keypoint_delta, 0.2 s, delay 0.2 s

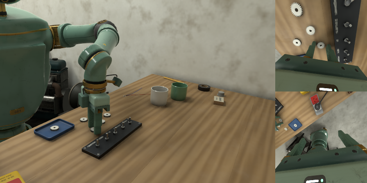R -416 97 488, 0 100 0, -78 0 -63, 110. L -111 360 622, -1 100 -1, 53 0 -84, 36. Camera 375, 2 35 94, 100 -6 0

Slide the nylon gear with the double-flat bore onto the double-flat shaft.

L500502500481499531519499470
